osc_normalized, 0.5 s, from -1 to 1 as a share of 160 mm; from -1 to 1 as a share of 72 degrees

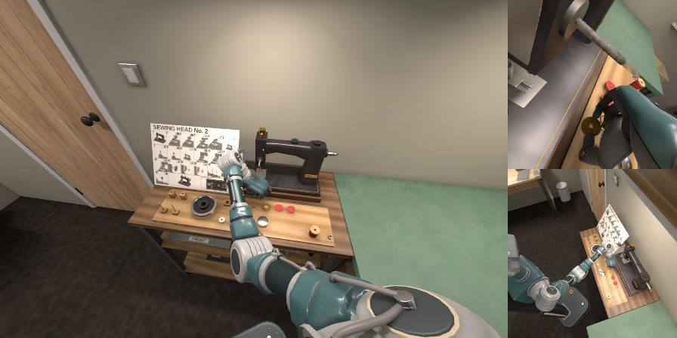R 557 -211 50, 1 0 -100, -49 -87 -1, 15, tips 17 25 107, 17 66 108, 7 44 67, -10 42 60, -22 41 54. Base. Head -21 44. Camera 131 -30 653, 68 -25 -69, -35 -94 0

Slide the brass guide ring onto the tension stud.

[-0.004, 0.000, 0.002, -0.002, 0.001, 0.000, 1.00, 0.002, 0.015, -0.007, 0.006, -0.015, -0.002, 0.000, 0.007, -0.013, 0.000, 0.003, -0.007, 0.005, 0.000, -0.009, 0.000, 0.000, 0.000, 0.000, 0.000]
